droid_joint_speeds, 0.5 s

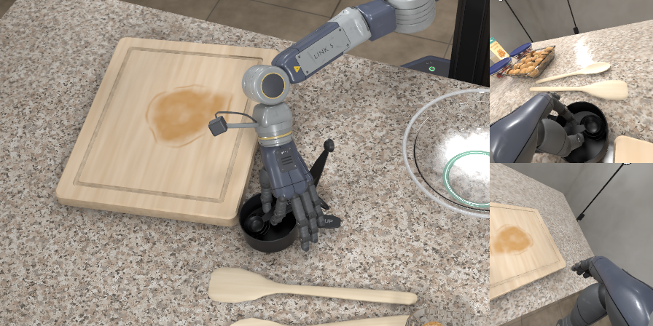R joints 6 100 -64 67 57 -97 53, 592 2 256, 0 0 -100, 100 0 0, 96, tips 15 -12 123, 21 106 124, 4 106 125, -13 107 122, -28 104 102. L joints 26 87 -94 13 56 -71 95, 690 534 42, 24 3 -97, 11 -99 -1, 53, tips 20 -31 125, 20 -59 126, 4 -139 114, -16 -134 108, -36 -120 90. Torso joints 545. Camera 905 1315 1264, -14 -59 -80, -93 36 -11

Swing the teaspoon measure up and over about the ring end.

[0.00, 0.00, 0.00, 0.00, 0.00, 0.00, 0.00, 0.00, 0.000, 0.000, 0.000, 0.000, 0.000, 0.000, 0.000, 0.000, 0.000, 0.000, 0.000, 0.000, 0.000, 0.000, 0.000, 0.00, 0.06, 0.03, -0.02, 0.00, -0.02, -0.09, 0.60, 0.000, 0.000, 0.000, 0.000, 0.000, 0.000, 0.000, 0.000, 0.000, 0.000, 0.000, 0.000, 0.000, 0.000, 0.000, 0.000]
